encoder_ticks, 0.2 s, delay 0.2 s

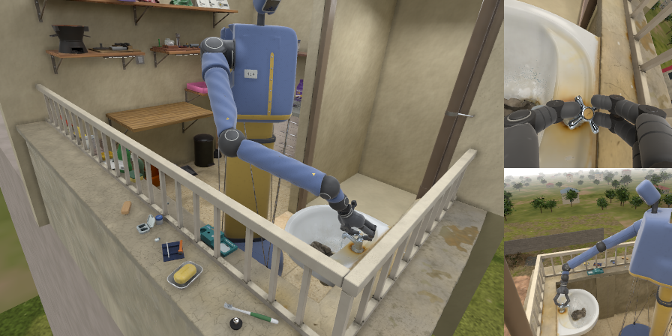R joints 57 -4 -84 59 -51 -1 92, 711 419 864, -13 62 -77, 70 61 37, 17, tips 0 -23 159, 15 14 159, -15 18 162. Torso joints 933. Base. Camera 1723 -235 1693, -89 12 -43, 11 99 5
2701,2006,1087,2715,1468,2034,3091,17,0,-23,159,15,14,159,-15,18,162,933,0,0,2048

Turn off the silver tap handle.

2655,2043,1115,2812,1542,1887,3222,13,0,-21,158,15,15,160,-15,15,160,934,0,0,2048
